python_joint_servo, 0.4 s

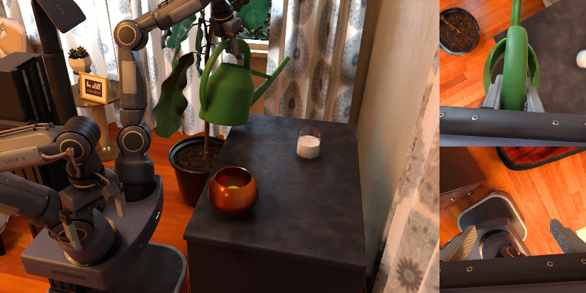R joints -29 -28 -14 110 -26 103 38, 219 -310 887, 0 0 -100, -42 -91 0, 110. L joints 19 -3 12 63 -33 103 36, 343 450 1033, 16 25 -96, 84 -54 -1, 26. Torso joints 237. Camera 633 -862 1494, -21 82 -54, 97 24 -1
right.servo_j([-0.507, -0.489, -0.240, 1.915, -0.458, 1.790, 0.656])
right.gripper.move(0.110)
left.servo_j([0.326, -0.058, 0.209, 1.092, -0.578, 1.800, 0.630])
left.gripper.move(0.026)
torso.move(0.237)

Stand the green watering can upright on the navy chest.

right.servo_j([-0.507, -0.489, -0.241, 1.915, -0.458, 1.790, 0.655])
left.servo_j([0.247, 0.248, 0.246, 0.773, -0.691, 1.840, 0.673])
left.gripper.move(0.000)
